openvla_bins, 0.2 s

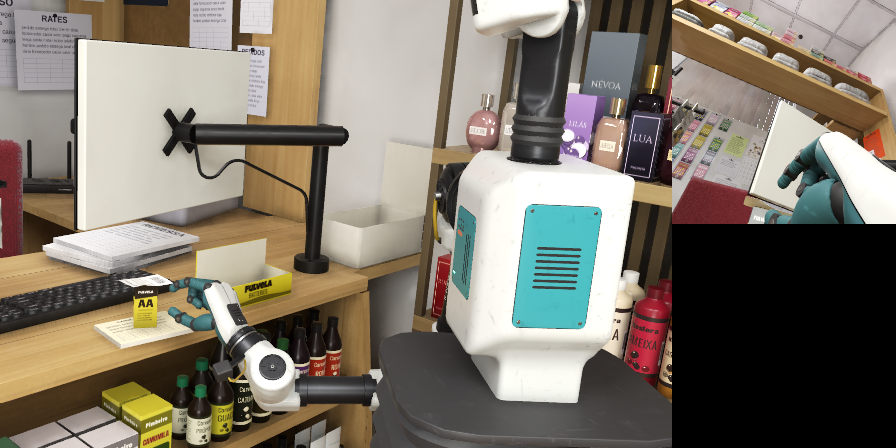R -277 132 1242, -89 -5 46, 6 -100 0, 13, tips 15 27 124, 15 66 125, 7 43 75, -10 40 66, -21 39 59. Camera 526, 8 -97 -23

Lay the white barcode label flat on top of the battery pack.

137 130 122 128 123 127 35 128 128 128 128 128 128 128 128 128 128 128 128 128 128 128
